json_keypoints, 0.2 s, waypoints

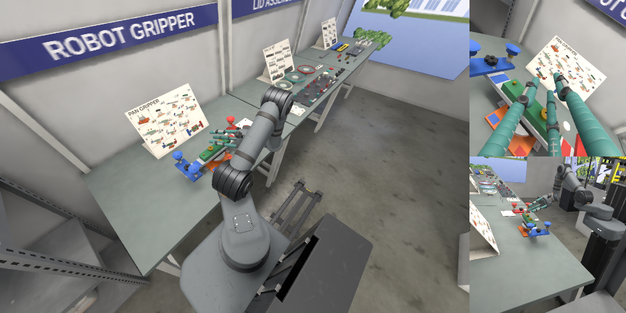R 501 -266 199, 88 44 -18, 25 -13 96, 37. Base. Camera -7 113 793, 44 -46 -77, -73 -69 0
{"arm": {"points": [395.5, -318.8, 220.3, 494.1, -262.6, 171.8, 508.6, -270.0, 226.6]}, "base": [0.0, 0.0, 0.000]}

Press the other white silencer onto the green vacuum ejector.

{"arm": {"points": [392.7, -312.6, 224.9, 478.1, -245.8, 166.0, 500.0, -252.1, 218.5]}}
